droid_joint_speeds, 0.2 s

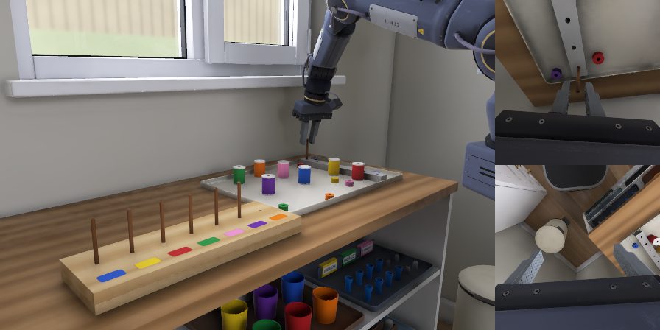R joints -45 27 -9 102 -13 64 43, 377 -10 292, 0 0 -100, 0 100 0, 110. L joints 26 61 20 58 -50 50 28, 659 389 83, 24 9 -97, -36 93 0, 22. Torso joints 542. Base. Camera -527 665 289, 97 -8 -23, -8 -100 0

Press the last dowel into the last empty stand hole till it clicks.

[0.00, 0.00, 0.00, 0.00, 0.00, 0.00, 0.00, 0.00, 0.01, 0.17, -0.06, -0.07, -0.02, -0.11, 0.00, 1.00, 0.000, 0.000, 0.000, 0.00]
